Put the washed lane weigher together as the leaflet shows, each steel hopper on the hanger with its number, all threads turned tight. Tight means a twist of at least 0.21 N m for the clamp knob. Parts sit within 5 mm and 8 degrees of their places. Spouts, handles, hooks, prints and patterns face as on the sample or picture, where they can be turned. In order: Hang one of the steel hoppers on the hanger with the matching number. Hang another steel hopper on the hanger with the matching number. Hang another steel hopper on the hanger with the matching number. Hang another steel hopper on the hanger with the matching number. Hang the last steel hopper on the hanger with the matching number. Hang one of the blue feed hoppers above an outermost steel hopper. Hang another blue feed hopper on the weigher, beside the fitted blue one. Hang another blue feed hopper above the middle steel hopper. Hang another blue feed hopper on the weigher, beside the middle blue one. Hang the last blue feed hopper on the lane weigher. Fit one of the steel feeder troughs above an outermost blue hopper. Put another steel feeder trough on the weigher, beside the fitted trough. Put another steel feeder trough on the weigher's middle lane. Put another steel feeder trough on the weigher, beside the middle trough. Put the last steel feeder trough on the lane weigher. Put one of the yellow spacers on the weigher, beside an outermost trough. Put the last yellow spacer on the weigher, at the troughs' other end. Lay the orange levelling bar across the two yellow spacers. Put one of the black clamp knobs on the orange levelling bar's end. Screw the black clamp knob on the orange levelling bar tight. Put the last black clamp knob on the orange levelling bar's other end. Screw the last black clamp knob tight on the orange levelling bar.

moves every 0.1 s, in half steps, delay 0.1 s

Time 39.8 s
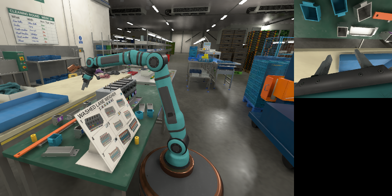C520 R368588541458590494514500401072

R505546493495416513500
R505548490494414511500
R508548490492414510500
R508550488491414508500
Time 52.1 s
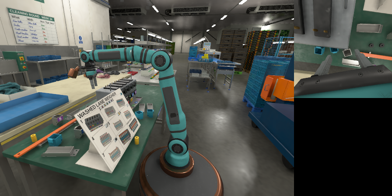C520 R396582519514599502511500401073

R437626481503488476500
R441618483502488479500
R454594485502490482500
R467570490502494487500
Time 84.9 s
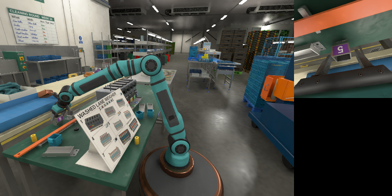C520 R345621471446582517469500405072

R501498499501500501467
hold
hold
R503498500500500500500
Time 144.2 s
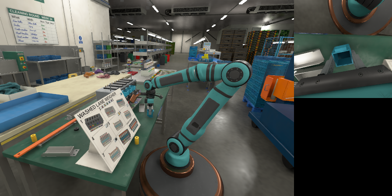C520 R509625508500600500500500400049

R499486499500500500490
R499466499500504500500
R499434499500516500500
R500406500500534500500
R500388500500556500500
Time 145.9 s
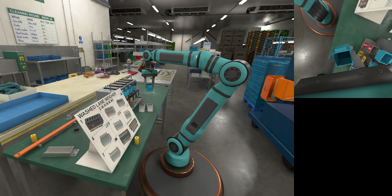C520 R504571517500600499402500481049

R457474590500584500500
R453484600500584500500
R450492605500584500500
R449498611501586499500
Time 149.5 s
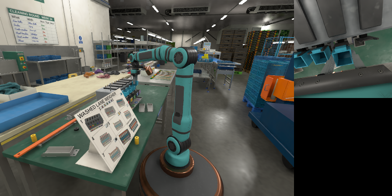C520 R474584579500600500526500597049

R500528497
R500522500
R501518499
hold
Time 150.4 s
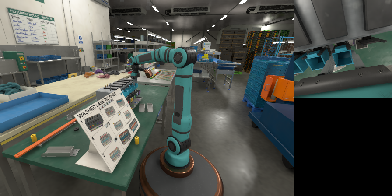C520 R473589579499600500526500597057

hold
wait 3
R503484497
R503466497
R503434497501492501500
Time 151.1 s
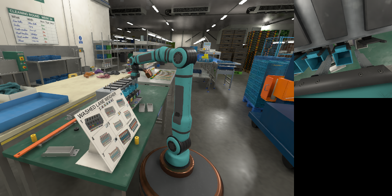C520 R473588579500600500526500597072

R501408499503480503500
R496402498501466504500
R487412495500454506500
R466432493500442506500
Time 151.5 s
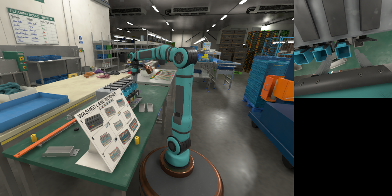C520 R473576579498600501516500599072

R441450489500430508500
R417464483500424508500
R402476478498420510500
R392486476498420510500
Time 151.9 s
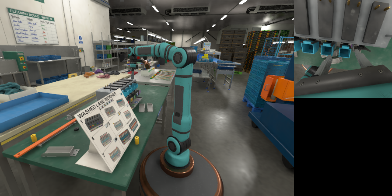C520 R462568577494600498475500597072

R386492476497420508500
R385494475495420510500
R382496474494418508500
R382498474494418508500
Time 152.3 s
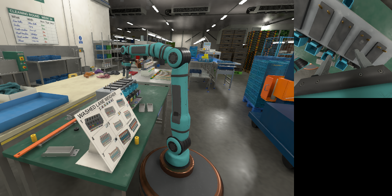C520 R447567574492600494441500581072

R382498474494418508500
R382498474493420507500
R385498475491420505500
R389502473491420505500
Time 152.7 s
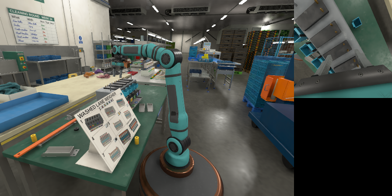C520 R429567570493599487412500548072

R395508477490420504500
R403518477490420504500
R410528479489420502500
R422542482490420501500
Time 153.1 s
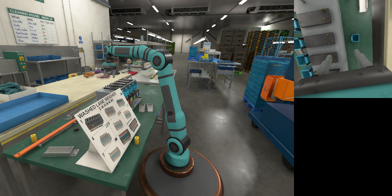C520 R412569567499598480400501507072

R431552484490420501500
R441566486492420500500
R451576488490420498500
R461590490492420497500
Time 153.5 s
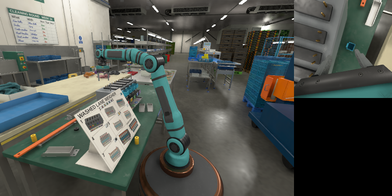C520 R402577565509597477406500465072

R471598494493420495500
R476606495493418495500
R480610496493418493500
R482610498493422493500
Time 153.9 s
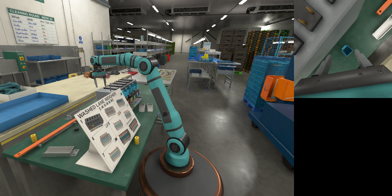C520 R396592564521596479429500429072

R482604498496428493500
R486582499496442496500
R492560500497456497500
R496534498499474499500
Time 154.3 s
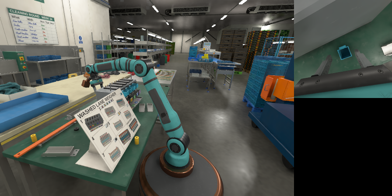C520 R393609564531594487462500407072

R499514499
hold
hold
hold
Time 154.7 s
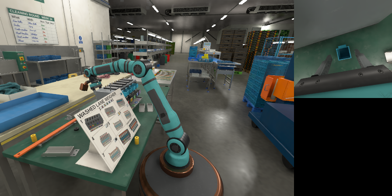C520 R393611564532594489468500405072

R503508497
R503524497
R503548497
R501568499
R501568499
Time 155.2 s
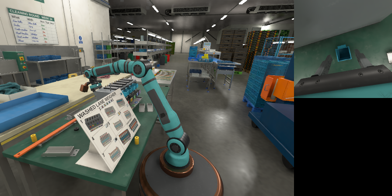C520 R393617564532594488467500405072

R503556497
R503534497
hold
R501504499
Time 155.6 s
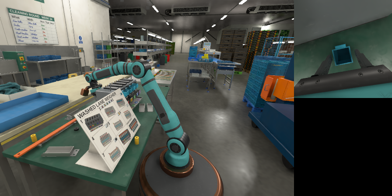C520 R393625563532594488467500405072

R501498499500500500471
hold
hold
hold
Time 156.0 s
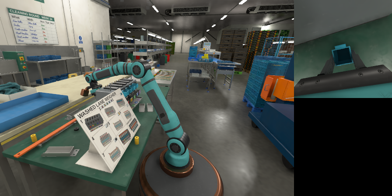C520 R393625563533594488467500405049

hold
R501496499500500500493
hold
R501496499500500500504
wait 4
R501482499501500501490
R501462499501502501500
R501424499500516503500
R502390496498530504500
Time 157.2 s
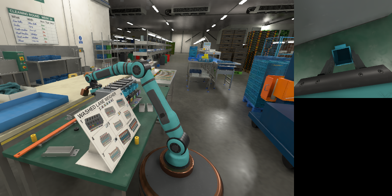C520 R393622563532594489467500406049

R499362496497550506500
R497346494498562507500
R496338493498570507500
R497338494500574508500
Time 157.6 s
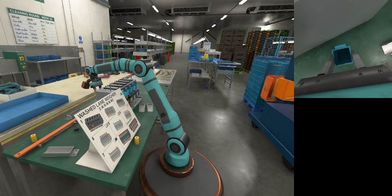C520 R392603563525595481445498417049

R497336494498574510500
R497336494498576510500
R504338499501578510500
R514344504501580507500
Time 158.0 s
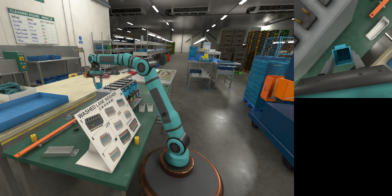C520 R392578562511595473417494445049

R536360513503584506500
R559378520501584504500
R588406531500586503500
R611432539500584500500
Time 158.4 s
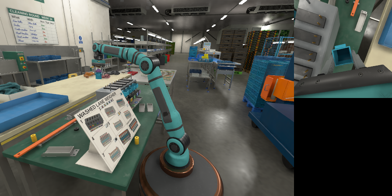C520 R397558564496596472401492485049

R631460546499580499500
R642478549497576497500
R648490552496572496500
R649494554496572496500
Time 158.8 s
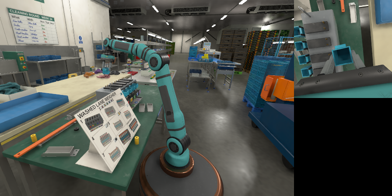C520 R415551572485596475404492528049

R652496554494572497500
R652498554496572498500
R653498553496570498500
R652498554496570498500
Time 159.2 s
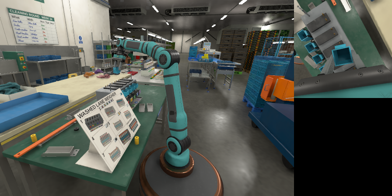C520 R438551580477595479422495562049

R650498555496570498500
R650502555494572500500
R643516554494576500500
R635536550494580500500
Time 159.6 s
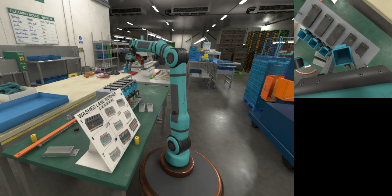C520 R460551589470595486450497586049

R613564544497584500500
R592590536497584500500
R562612527500582500500
R540624518500574500500
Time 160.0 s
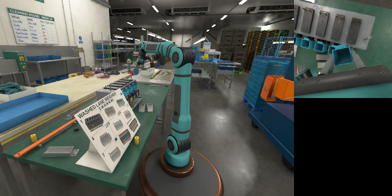C520 R477561596466594498491500600049

R521610511501560499500
R511584503501544499500
R506550500
R503524500500512500500
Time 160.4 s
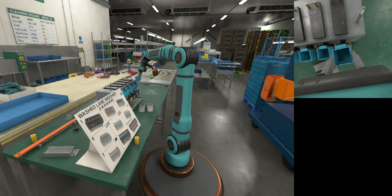C520 R481578598467594508523499597049

hold
hold
hold
hold
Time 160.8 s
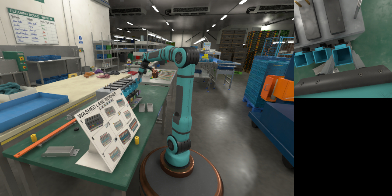C520 R481580598468594509526499597049

hold
R496500498
R490506501
R487512501
R489520502
R493526501
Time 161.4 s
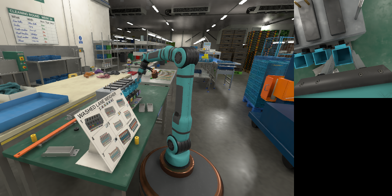C520 R479582598468594509526500597049

R497530500
R499530499
R500528497
R499522499
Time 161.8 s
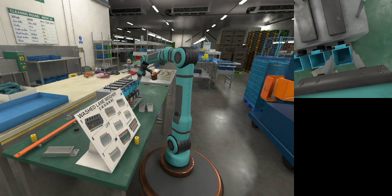C520 R479587599468594509526500597049

R501516499
R501510499
hold
hold
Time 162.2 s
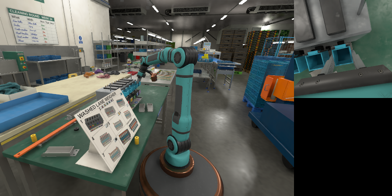C520 R479589599468594509526499597049

hold
hold
R500496497500500500523
hold
hold
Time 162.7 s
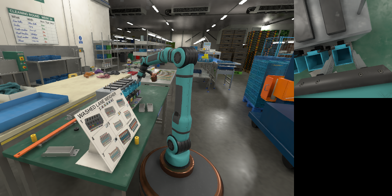C520 R479589598468594509526499597072

R501498499
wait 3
R506484497
R510468493
R511444482500496500500
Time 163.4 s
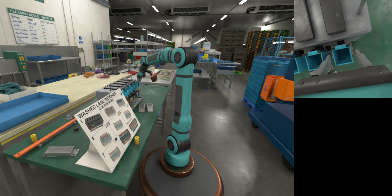C520 R479588598468594509526500597072

R509426465500488500500
R489418437500472500500
R470420408500458497500
R452424384500446497500
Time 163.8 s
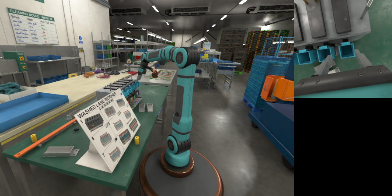C520 R478577591467594506516499599072

R444424373500440497500
R443424368499438499500
R441424367499438499500
R441424367499436499500
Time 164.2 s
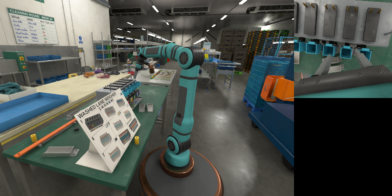C520 R470566572469595496484499599072

R441426367499436499500
R444426367499436499500
R444426367500436500500
R443428366501436499500
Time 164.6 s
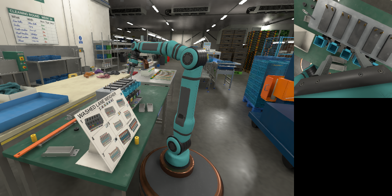C520 R461555552473595486453500588072

R441436364501436499500
R439450361501434499500
R439468358500432500500
R438490357499430499500
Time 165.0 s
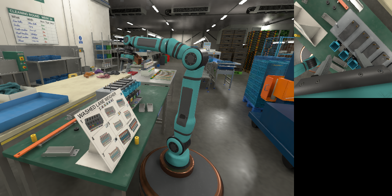C520 R452546532480596480426499567072

R439512358499430499500
R440534360500432500500
R441552364500434500500
R444564367500436500500
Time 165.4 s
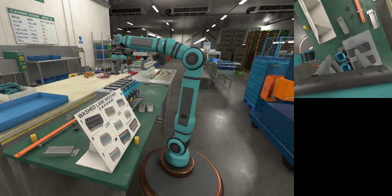C520 R443550511490596474407500537072

R444572370501436499500
R445574371503436500500
R445576374501436501500
R445576374501438501500
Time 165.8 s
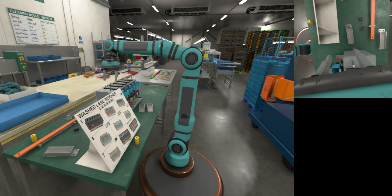C520 R434561491499597474400500504072

R445576374501438501500
R445576374501438501500
R445576374501438501500
R444576376501438501500
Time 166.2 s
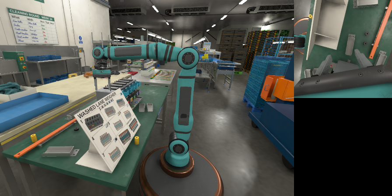C520 R426572473507597476404500471072

R442576374501438501500
R442576374501438501500
R442576374501438501500
R444576376501438501500
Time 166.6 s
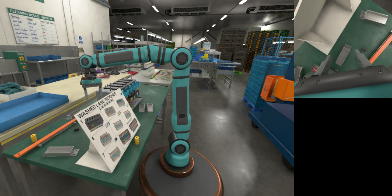C520 R417584454514597481419500441072

R444576376500438503500
R444576376500438503500
R442576377500438503500
R442578377500438503500
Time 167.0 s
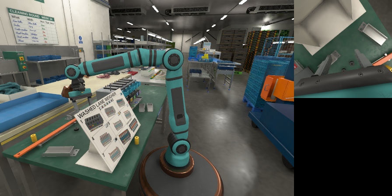C520 R407597433519597488446500416072

R442576377500438503500
R442576377500438503500
R442574377500438503500
R442572380500440503500
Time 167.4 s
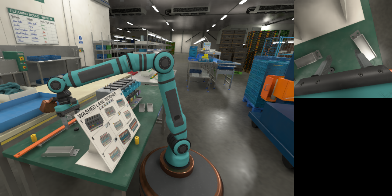C520 R399607417521598494472500404072

R446568387500444503500
R456556407500454503500
R471542432499466501500
R483522461499480501500
